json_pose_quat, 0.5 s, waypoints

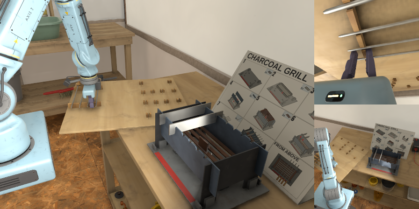R 372 207 28, 0 0 -100, 29 96 0, 22. Base. Camera 209 -739 510, 39 79 -47, 90 -44 1
{"arm": {"position": [0.372, 0.207, 0.028], "rotation": [0.002, 0.147, 0.989, 0.000], "gripper": 0.022}, "base": [0.000, 0.000, 0.000]}

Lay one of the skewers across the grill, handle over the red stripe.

{"arm": {"position": [0.372, 0.207, 0.027], "gripper": 0.001}}
